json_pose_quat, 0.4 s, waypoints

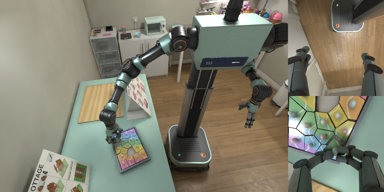R 334 -622 61, 0 0 -100, 76 -65 0, 5, tips 0 -13 129, 12 11 131, -12 7 130. L 175 243 85, -1 -3 -100, -100 7 0, 126, tips 0 75 145, 12 -74 147, -12 -74 147. Base. Camera 838 -373 930, -72 -6 -69, -4 100 -5
{"right": {"position": [0.334, -0.622, 0.061], "rotation": [0.003, -0.909, -0.417, 0.000], "gripper": 0.005, "thumb": [0.000, -0.013, 0.129], "index": [0.012, 0.011, 0.131], "middle": [-0.012, 0.007, 0.130]}, "left": {"position": [0.175, 0.243, 0.085], "rotation": [0.014, 0.683, -0.730, 0.010], "gripper": 0.126, "thumb": [0.000, 0.075, 0.145], "index": [0.012, -0.074, 0.147], "middle": [-0.012, -0.074, 0.147]}, "base": [0.000, 0.000, 0.000]}

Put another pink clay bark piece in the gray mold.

{"right": {"position": [0.333, -0.622, 0.053], "rotation": [0.003, -0.910, -0.415, -0.002], "gripper": 0.000, "thumb": [0.000, -0.011, 0.128], "index": [0.012, 0.007, 0.129]}, "left": {"position": [0.172, 0.242, 0.085], "rotation": [0.012, 0.683, -0.730, 0.010]}}
